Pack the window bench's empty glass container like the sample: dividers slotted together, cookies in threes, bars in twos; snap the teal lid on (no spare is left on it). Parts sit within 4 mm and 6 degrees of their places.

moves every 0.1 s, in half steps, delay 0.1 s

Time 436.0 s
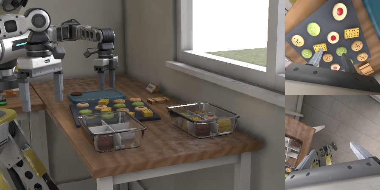C513 R436569523500600500450500413110e369526500 L460596702500600499550501587060e410538755

L453500602500502500500e378490514
L450500599e383490503
L446500597e392484491
L443502596e390484484
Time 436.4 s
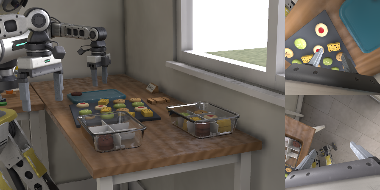C513 R436569523500600500450500413110e369526500 L449596723500600499551501586060e384535756

L439502594e402486476
L436500591e406492471
L433500587502502501500
L431500587
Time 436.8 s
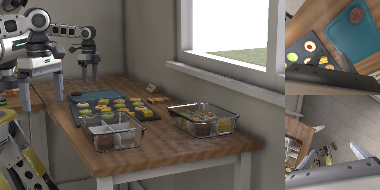C513 R436569523500600500450500413110e369526500 L435596743500600499551501586060e363533749

L429502586
L433510587e448500469
L438520585e460510476
L452532571
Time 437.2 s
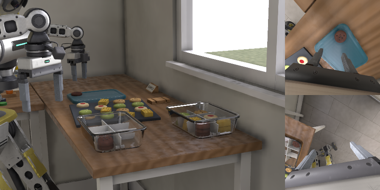C513 R436569523500600500450500413110e369526500 L420598762500600499551501586060e352533743

L468542554
L488538530
L503524508
L507512498
